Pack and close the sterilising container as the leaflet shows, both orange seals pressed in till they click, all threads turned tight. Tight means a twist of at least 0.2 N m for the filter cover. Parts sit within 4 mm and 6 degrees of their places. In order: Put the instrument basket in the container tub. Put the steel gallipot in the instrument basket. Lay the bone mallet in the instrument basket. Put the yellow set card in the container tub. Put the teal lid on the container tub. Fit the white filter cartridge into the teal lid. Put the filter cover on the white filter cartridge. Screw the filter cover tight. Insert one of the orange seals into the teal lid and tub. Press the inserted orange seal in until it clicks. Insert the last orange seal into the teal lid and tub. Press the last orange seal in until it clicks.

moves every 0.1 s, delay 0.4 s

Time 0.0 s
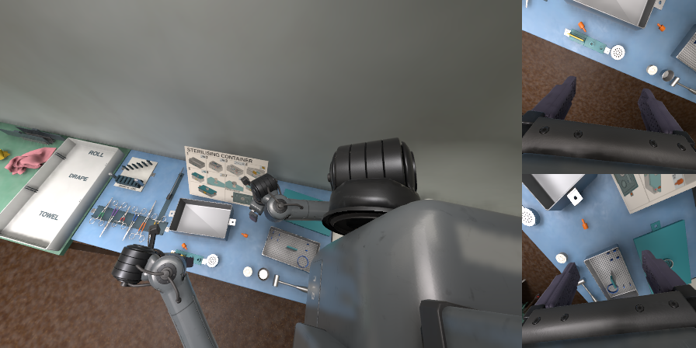C562 R503692310496600500554502584094e587642291 L433677259504600508600496500094e486640191 E423561

hold
R499497501502500502500 L495502492499503502500
R497493502506500506500 L487505480496508504500
R494487504513500512500 L481507472495511506500
R490480506519499518500 L480507471495512507500
R489476508522499521500e528482456 L480507469494513507500
R489473508523500523500e530475442 L476506464493514508500
R488471508524501523500 L472505456491518509500
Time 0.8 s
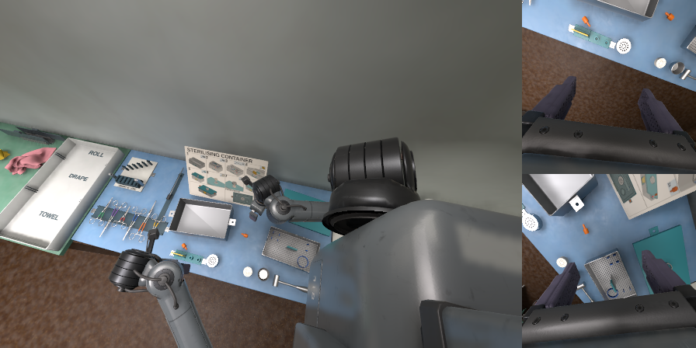C561 R498691318486598510554499584094e588641297 L425680259499600503599501490094e481643193 E423561

R488468509525500524500e529473498 L469505451489522510500
R488468507524499524500e524477510 L466502446486525510500
R490470505523499523500e516483507 L466499443484527510500
R492475504519500519500e509490504 L467495443482529510500
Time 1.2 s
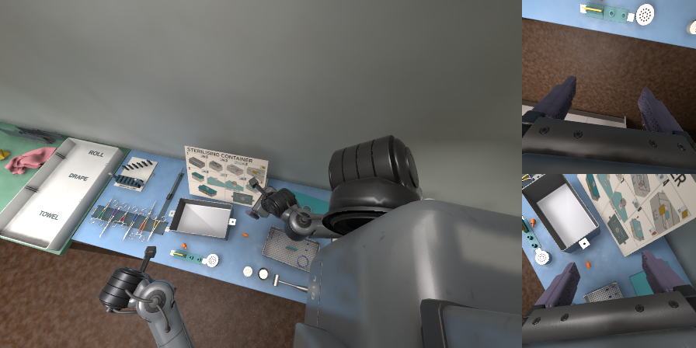C562 R497678315456580541556488582094e604629275 L418681235487599494594510467094e482643174 E423561

R495482502514500513500 L469492444480531509500
R497489502509500508500 L472490447478533508500
L476489451477533506500
L480488456476532504500
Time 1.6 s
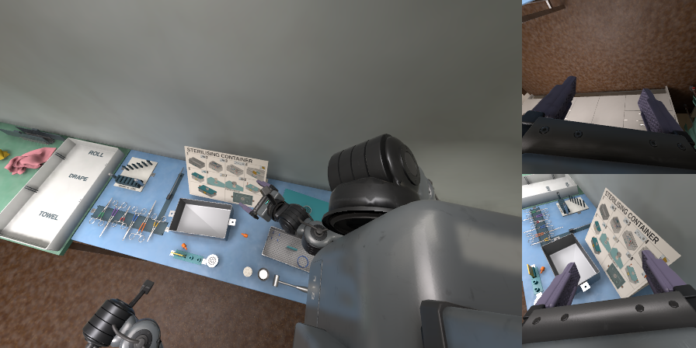C562 R492665318435544562560481577094e611622278 L403681211467592480570510430094e479641155 E423561

R500500500 L483489461476532503500
L486490465476533502500
L491493470476532500500
L496497474475532499500
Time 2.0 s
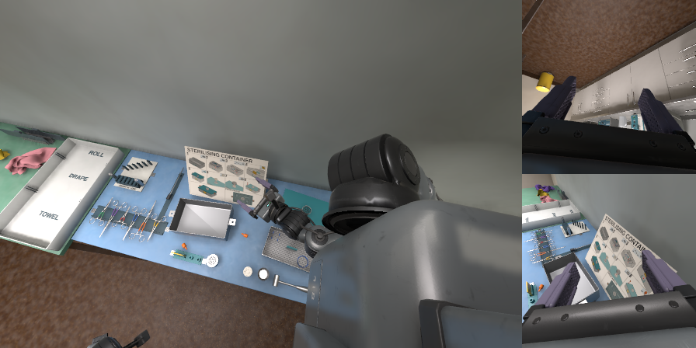C562 R491662318432535565562479576094e611622278 L392676189446579472527485405094e478635133 E423561

L500502478475532498500
L505509482477533497500
L510517486478534496500
L517527493479534496500
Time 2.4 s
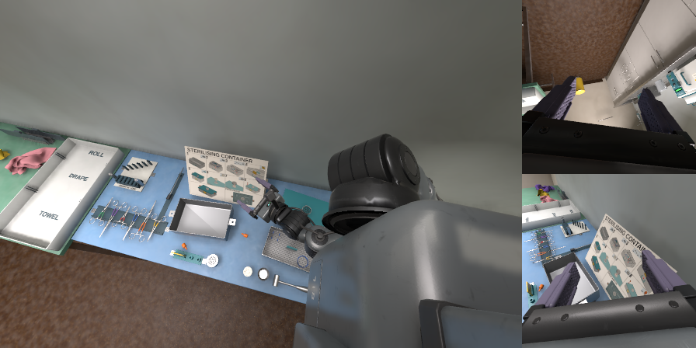C562 R491662318432535565562479576094e611622278 L388673175432569475480450416094e477623115 E423561

L524537502481535497500
L529539515483536501500
L531532526484535507500
L531519532483533512500
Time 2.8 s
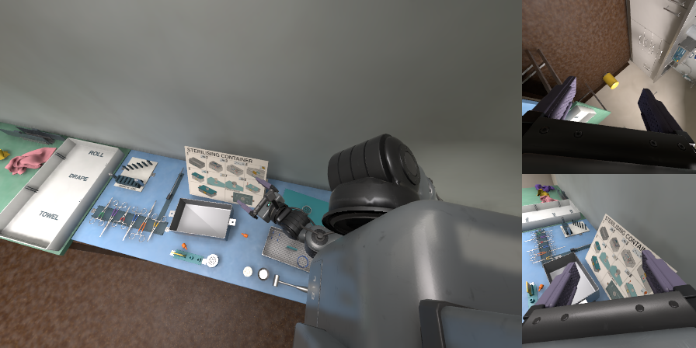C562 R491662318432535565562479576094e611622278 L393680169426566489443429458094e475608103 E423561

L531504531479530514500
L530494524474528513500
L531490516469525511500
L533490509467523508500
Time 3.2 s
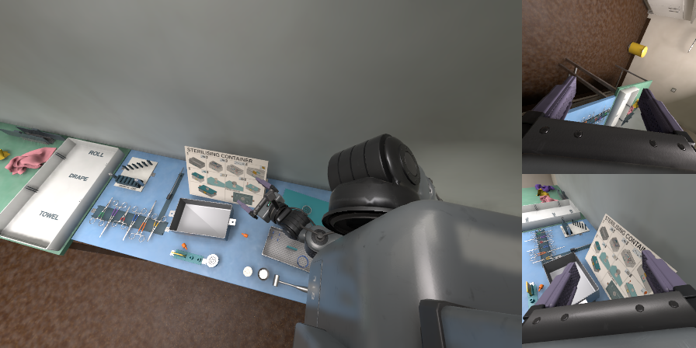C562 R491662318432535565562479576094e611622278 L404693177422561510439421504094e474608104 E423561

L535492505466523504500
L535492502466523500500
L535492500466523498500
L533491500468524497500e495492498
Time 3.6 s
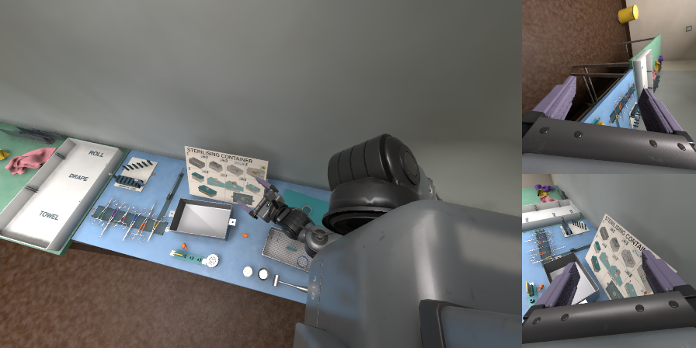C562 R491662318432535565562479576094e611622278 L418691187418554520465426557094e473612108 E423561

L531490500471524496500e495491498
L526490499476521497500e496492498
L521492499482517497500
L514494500488511498500
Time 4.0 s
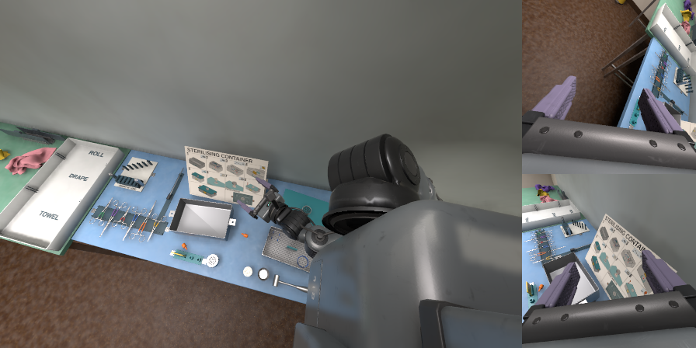C562 R492662318432535565562479576094e611622278 L435687187427566517497471596094e472609106 E423561

L506497500495505499500
hold
L499500500500500500500
hold
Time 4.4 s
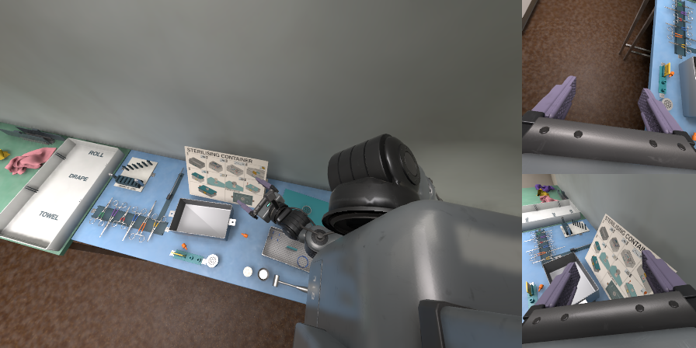C562 R491662318432535565562479576094e611622278 L444683187434573515520498598094e471607105 E423561

B500499495
B500497481
B500495465
B500494456
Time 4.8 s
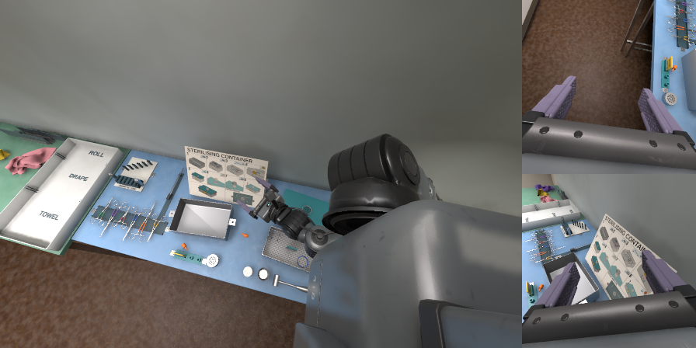C562 R491662318432535565562479576094e611622278 L445683187435574515522500597094e471606105 E423561

B500494460
B500496476
B500499492
B500500499
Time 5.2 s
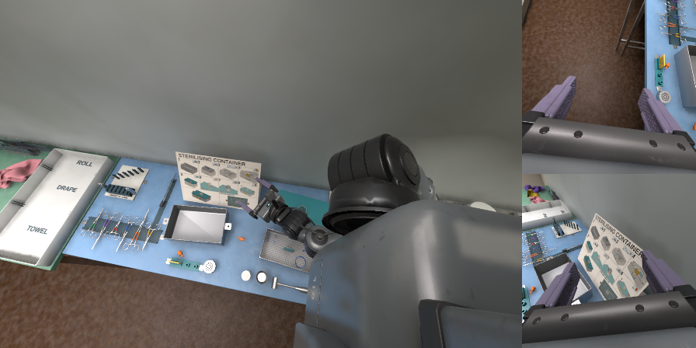C562 R494664326435535567565479573094e611623282 L442684197435574518526500597094e467608112 E423561

B500500499
B501499496
B501499494
B500499493
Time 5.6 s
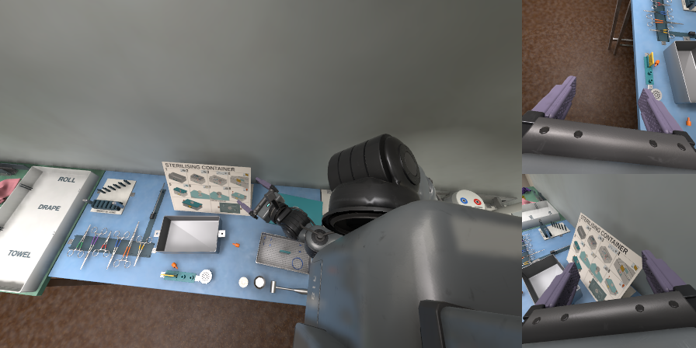C561 R490664321432535565562479576094e609623281 L443684191435574515522500598094e469608109 E423561

B500499491
B500498490
B500498489
B500498488
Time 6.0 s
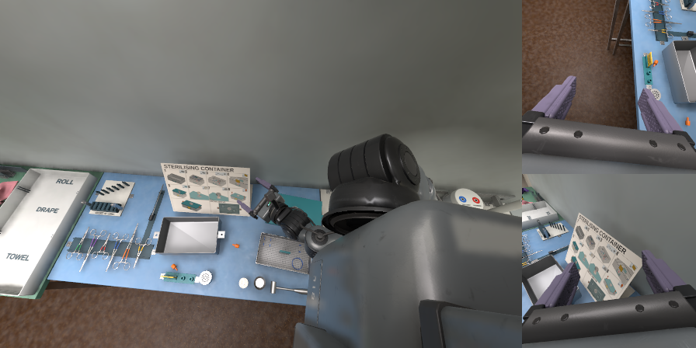C561 R490663322432535565562479576094e609623281 L443684191435574515522500597094e469608109 E423561

B501498486
B501498485
B500498485
B500497485
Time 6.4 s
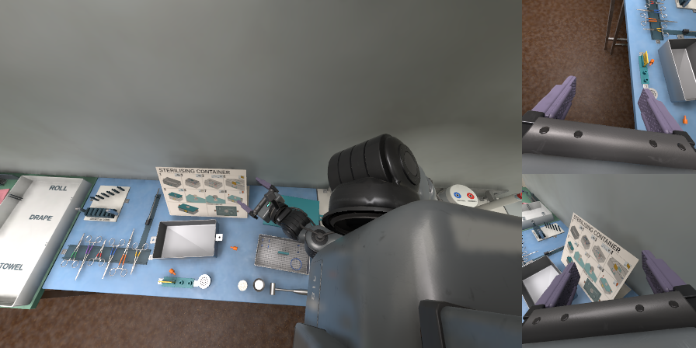C561 R488665323433535565562479575094e607625282 L441686193435574516523500597094e467609111 E423561

B501497484
B501497483
B501497483
B500497482
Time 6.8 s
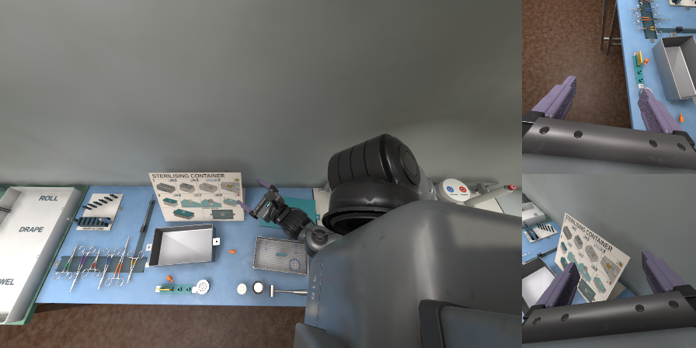C562 R491663323434535567564479574094e609623279 L441684193435574517525500597094e464608111 E423561

B500498482
B501498483
B501497483
B501497483
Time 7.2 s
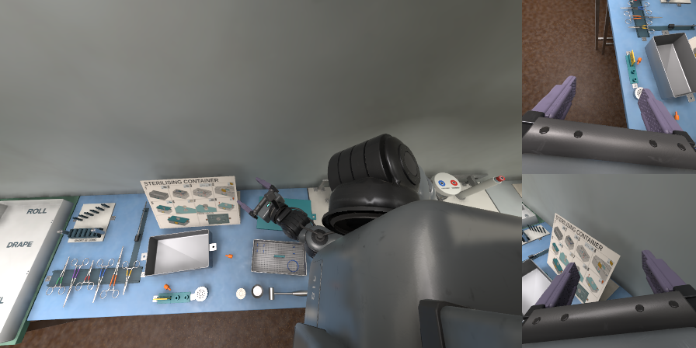C562 R490663322434535567564479574094e609623279 L440684193435574517525500597094e464608110 E423561

B501498484
B501498485
B501497485
B501497486
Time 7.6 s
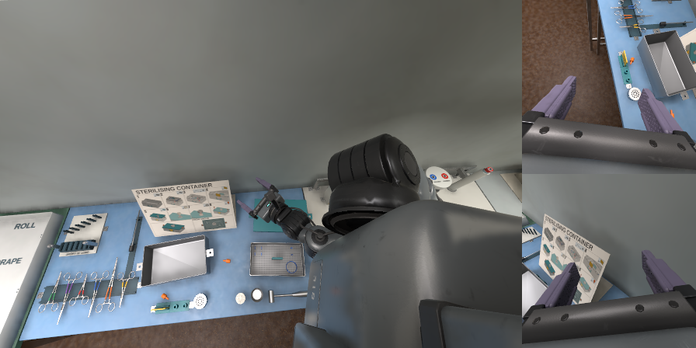C561 R489660320433535566563479575094e608620277 L440681190435574516524500597094e464604108 E423561

B501498487
B501499488
B500499489
B500498490
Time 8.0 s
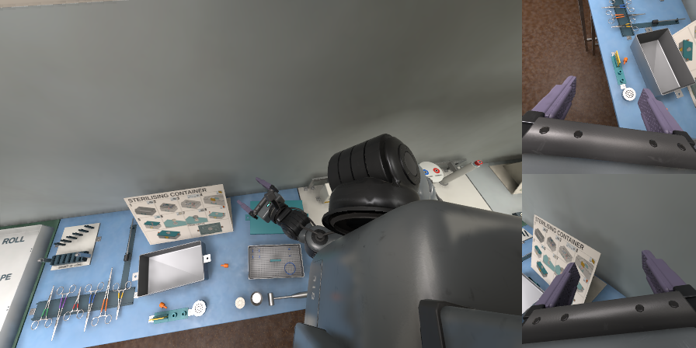C561 R491663323434535566563479575094e610622280 L442683194435574516524500597094e466607111 E423561

B501498492
B501499493
B500500494
B500500496
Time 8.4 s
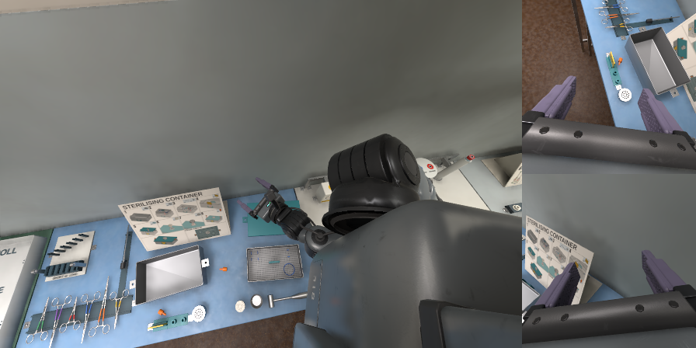C562 R488665322432535565562479576094e607625281 L441686192435574515523500597094e467610109 E423561

B500499498
hold
hold
hold
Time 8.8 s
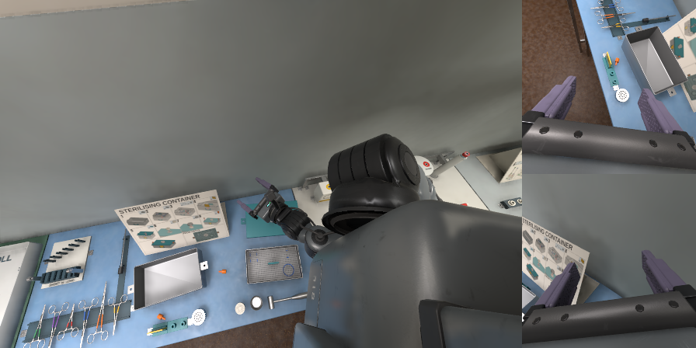C561 R489661323433535565563479575094e608621282 L441682193435574516523500597094e466606111 E423561

hold
hold
hold
hold
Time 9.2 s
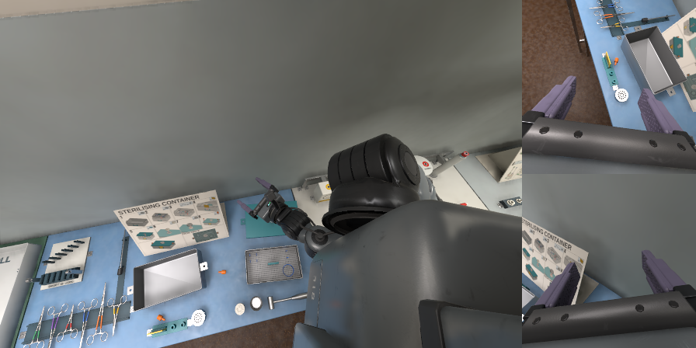C561 R488661323433535565562479575094e608621281 L441682193435574516523500597094e466606111 E423561

hold
hold
hold
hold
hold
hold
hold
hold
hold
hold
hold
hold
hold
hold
B500500498
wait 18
B500500498
B497503489
B492508473
B487514456
B484518444
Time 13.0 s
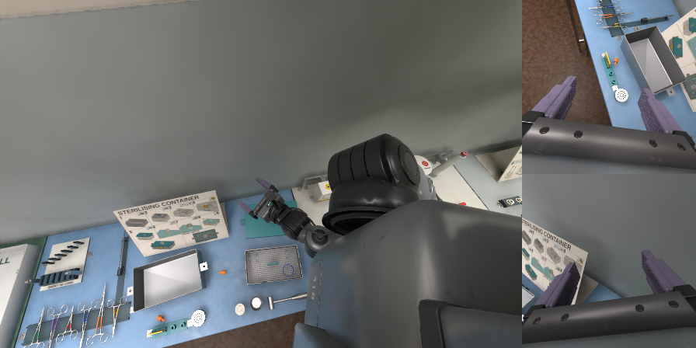C561 R488661323433535565562479575094e608621281 L441682193435574516523500597094e466606111 E423561

B483519437
B483519438
B484517445
B488513457
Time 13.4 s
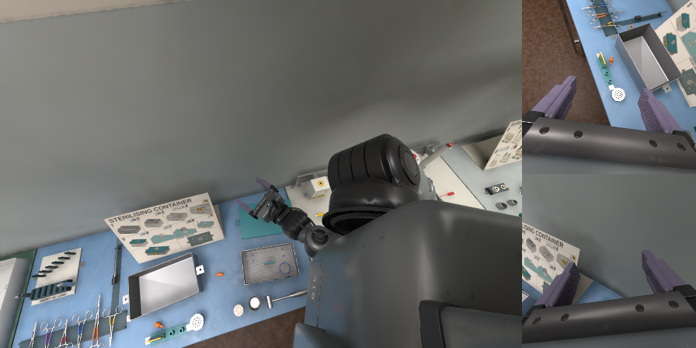C561 R494662321436535568566479572094e613622271 L440683193436574518527500596094e460607110 E423561

B493508473
B498503490
B501500496
B502498493
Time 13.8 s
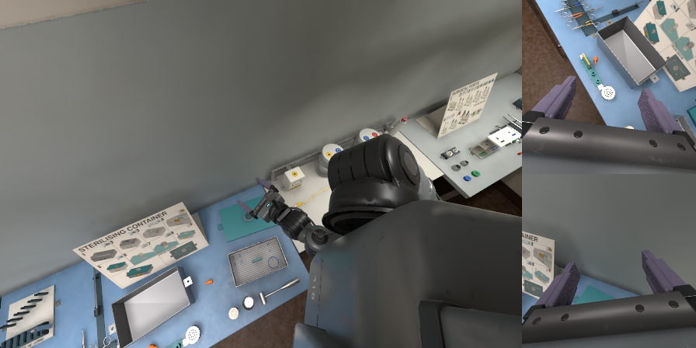C561 R490661323433535566563479575094e609621281 L441682194435574516524500597094e465606112 E423561

B502498489
B502499488
B502500490
hold
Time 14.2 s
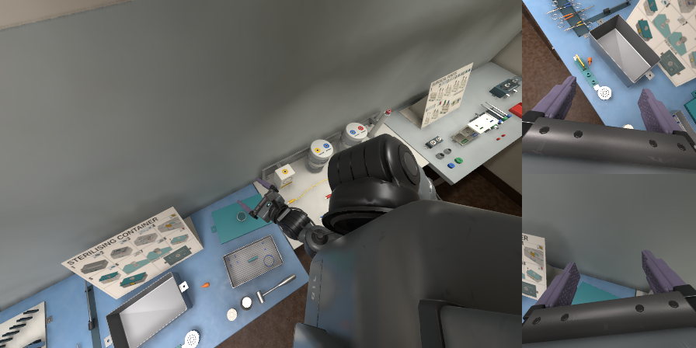C561 R490663325433535566563479575094e609623283 L442684195435574516524500597094e466608113 E423561

hold
hold
hold
hold
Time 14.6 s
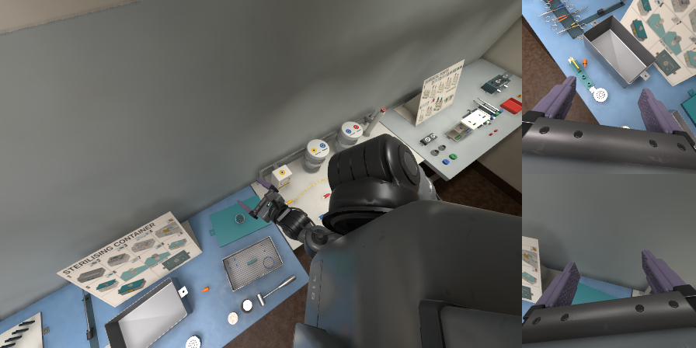C561 R490663325433535566563479575094e609623282 L442684195435574516524500597094e467608112 E423561

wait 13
B499501496
B496503484
B491506466
B488508450
B486510442
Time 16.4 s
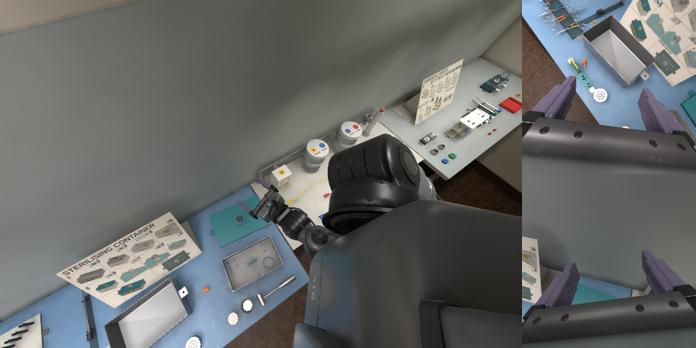C561 R490663324433535566563479575094e609623282 L442684194435574516523500597094e467608112 E423561

B485510441
B487509448
B490507462
B495504480
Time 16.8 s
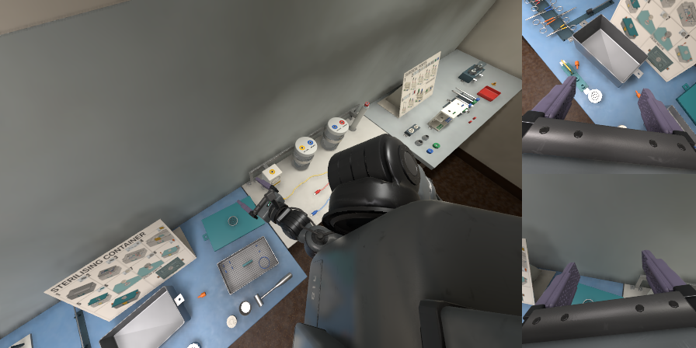C561 R494663322436535568566479572094e613623272 L440684194436574519528500596094e459607112 E423561

B499501494
B501500498
B501499495
B500500491
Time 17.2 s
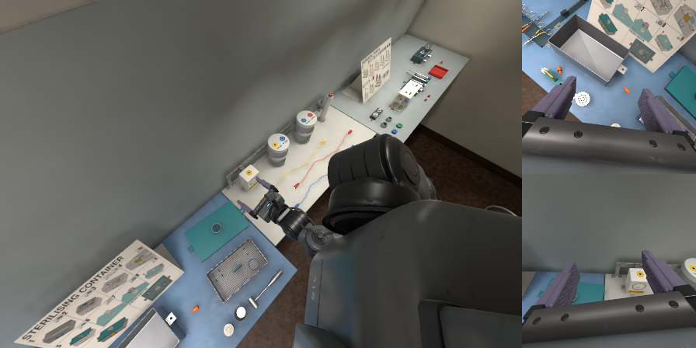C561 R490664321434535567564479574094e608624277 L439685193435574517526500597094e462609110 E423561

B500500488
B500500486
B501500484
B501500484
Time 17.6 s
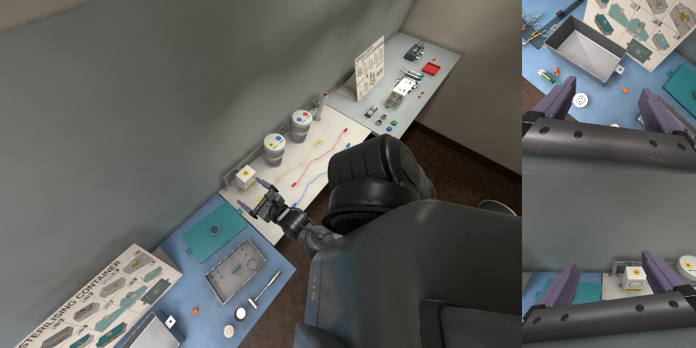C561 R491668323432535565562479576094e610627283 L444688192435574515522500598094e471612110 E423561

B500500484
B500500485
B500500486
B501500488
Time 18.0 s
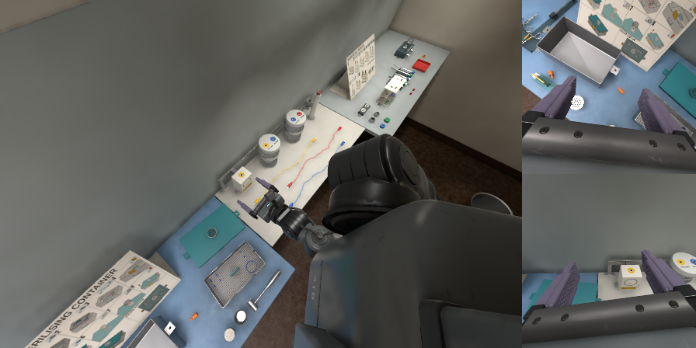C562 R490662324434535566563479575094e609622280 L441683194435574516524500597094e465606112 E423561

B501500491
B500500494
B500500496
hold
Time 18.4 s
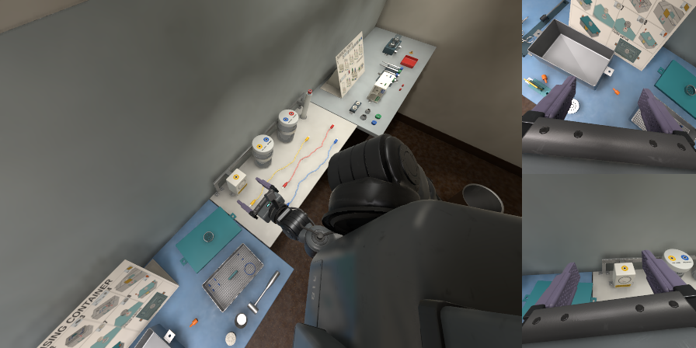C562 R490665321434535566564479574094e609625278 L440686192435574517525500597094e464610110 E423561

hold
hold
hold
hold
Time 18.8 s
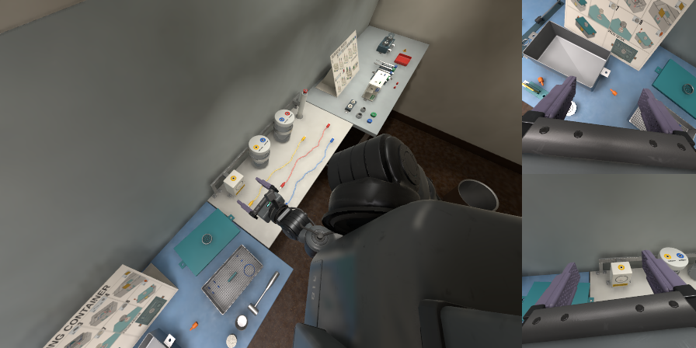C562 R489665321433535566563479575094e608625278 L440686191435574516524500597094e465610109 E423561

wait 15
E505500
E519500
E541501
E567501
E593502
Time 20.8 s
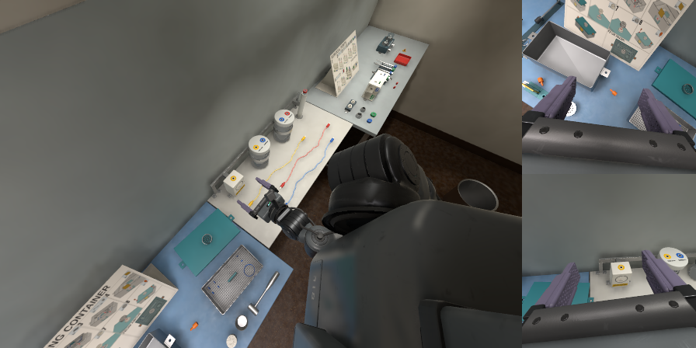C562 R489665321433535566563479575094e608625279 L440686191435574516524500597094e466610108 E424561

E617502
E637502
E654502
E665502
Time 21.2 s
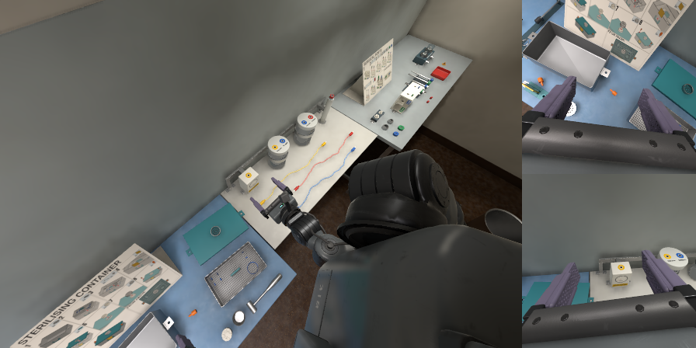C562 R502665321443535575573479565094e614625262 L435686200438574525538500593094e448609115 E435562

E673503
E675503
E673503
E665503
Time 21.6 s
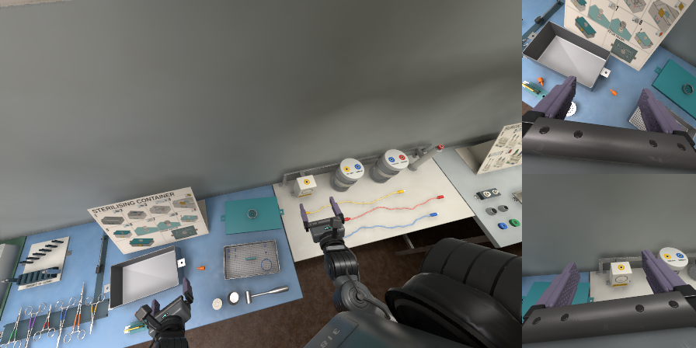C562 R549665310491535593596479517094e613625201 L429686242461574554581500559094e395610164 E474562

E653502
E636502
E616502
E592502
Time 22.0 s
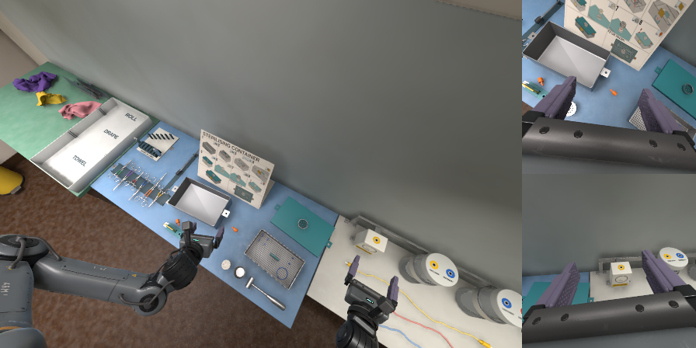C563 R588664255558535574582479446094e559624132 L453685289508574566599500487094e374609255 E513563

E565501
E537500
hold
hold
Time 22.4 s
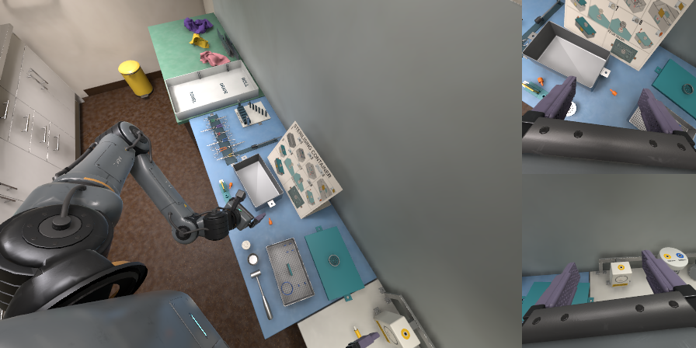C563 R582661201590535526534479408094e487621118 L493681307546574549573500432094e409605326 E549564

hold
hold
hold
hold
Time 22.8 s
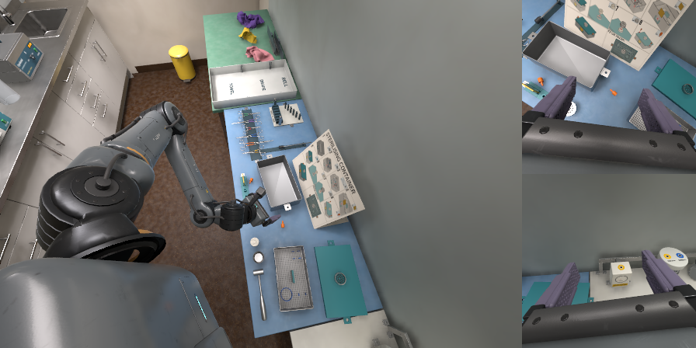C563 R575661187594535505513479403094e463620127 L511681310556574537556500417094e433605347 E557564

B500500499
B497500489
B492499472
B487498456
B485498449
B487499454
B491500468
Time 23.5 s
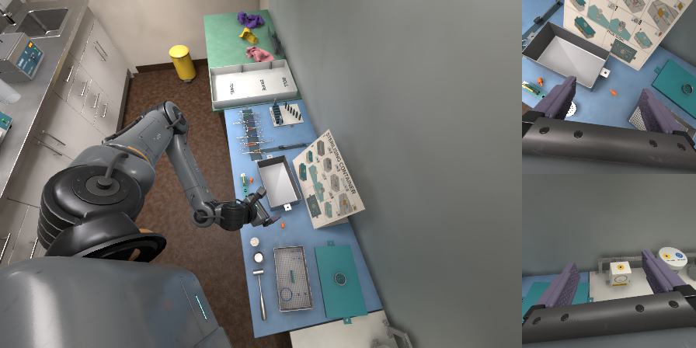C563 R573661184594535503511479403094e459621127 L513681309557574536554500416094e437605347 E557563

B496500485
B499500489
B501500477
B501500460
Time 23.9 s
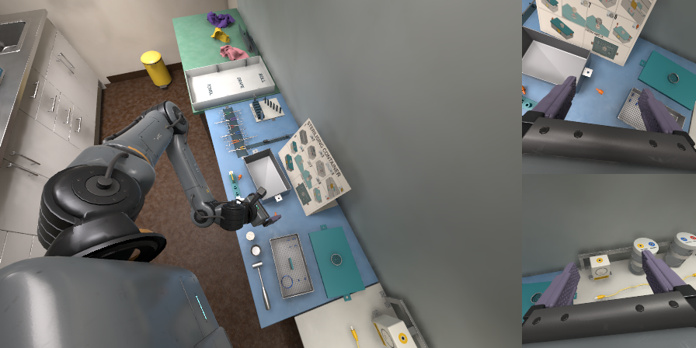C564 R571663176594535501509479403094e456623121 L513684302557574535552500415094e438607342 E557564

B500500446
B500500437
B500500433
B500500433
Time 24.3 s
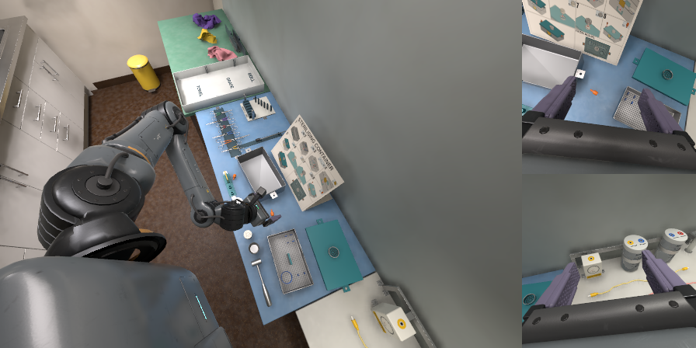C563 R573661181594535502510479403094e460621125 L514682306557574535553500415094e437606345 E557564

B500500437
B500500446
B500500458
B500500473
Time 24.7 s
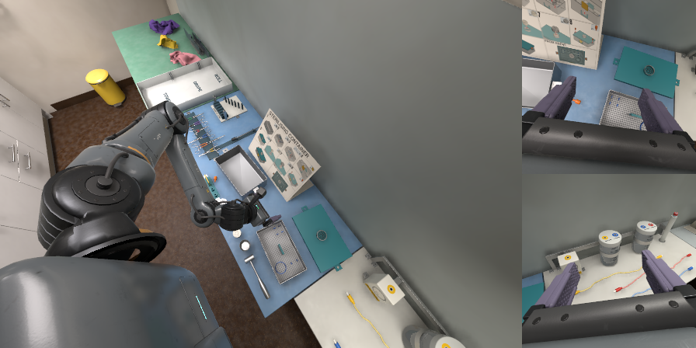C564 R571662180594535502509479403094e458622124 L513683305557574535553500415094e436607345 E557564

B500500489
hold
hold
R500502500 L500502500 B500500499
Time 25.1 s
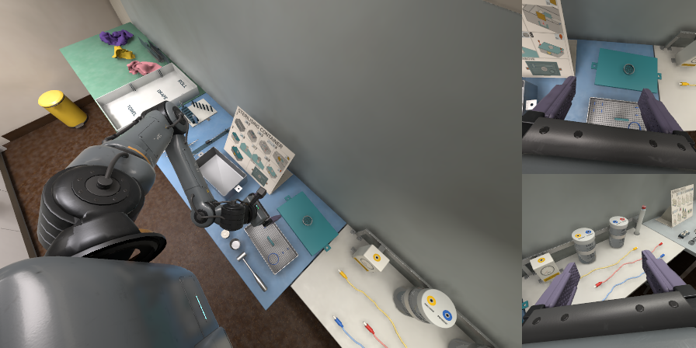C564 R572662180594535503511479403094e459622122 L511683304556574536554500416094e434607343 E557564

R500507500e500507500 L500507500e500507500
R500514500e500515499 L500514500e500515500
R500521500e500520500 L500521500e500520500
R500526500e501521500 L500525500e501522499
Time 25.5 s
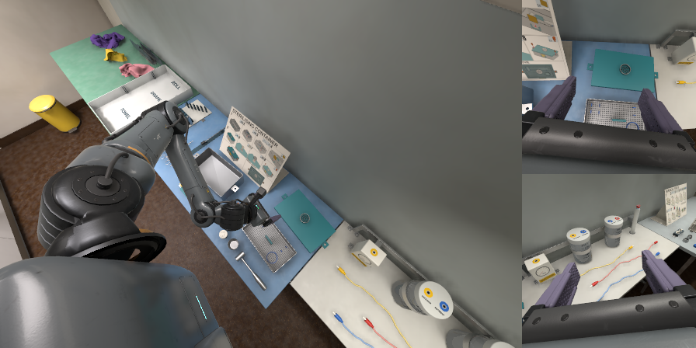C563 R572664185594535504512479403094e460624127 L510685309556574537555500417094e433608347 E557564

R500524500e500520500 L500524500e500521499
R500519500e500519500 L500520500e500519500
R500518500e500519500 L500518500e500519500
R500519500e500519499 L500519500e500519500
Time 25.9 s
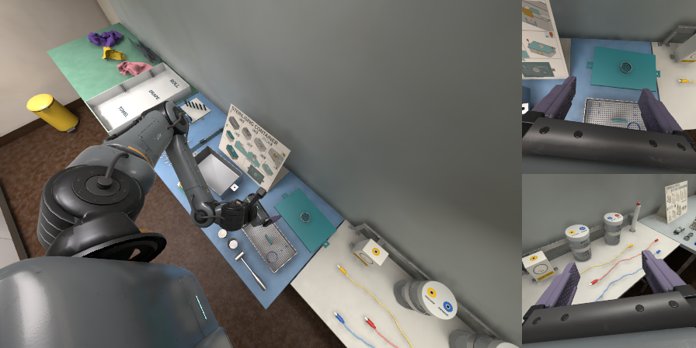C565 R575663179594535505513479403094e464624119 L512684302556574537556500417094e434608339 E557564

R500518500e500519500 L500519500e500519500
R500518500e499519500 L500518500e500519500
R500520500e499519500 L500519500e500520500
R500519500e500519499 L500519500e500519500
